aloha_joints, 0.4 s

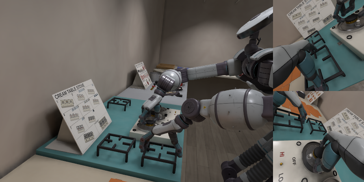R joints 101 15 -86 102 49 -62 41, 649 241 72, 1 2 -100, 64 77 2, 30, tips 23 24 135, 25 93 136, 9 56 79. L joints 116 97 -109 125 50 -42 46, 547 486 49, 1 0 -100, -100 0 -1, 119, tips 21 26 145, 30 -138 149, 6 -138 150. Torso joints 422. Base. Camera 480 1356 532, 22 -95 -24, -97 -24 8
[2.020, 1.690, -1.903, 2.190, 0.871, -0.734, 0.803, 1.00, 0.021, 0.026, 0.145, 0.030, -0.138, 0.149, 0.006, -0.138, 0.150, 1.755, 0.267, -1.502, 1.786, 0.857, -1.087, 0.722, 0.25, 0.023, 0.024, 0.135, 0.025, 0.093, 0.136, 0.009, 0.056, 0.079, 0.422, 0.000, 0.000, 0.000]

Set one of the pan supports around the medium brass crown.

[2.018, 1.690, -1.907, 2.190, 0.864, -0.729, 0.808, 1.00, 0.022, -0.001, 0.152, 0.029, -0.115, 0.155, 0.006, -0.125, 0.153, 1.786, 0.268, -1.486, 1.799, 0.891, -1.110, 0.723, 0.29, 0.022, 0.020, 0.139, 0.023, 0.096, 0.140, 0.008, 0.055, 0.091, 0.423, 0.000, 0.000, 0.000]
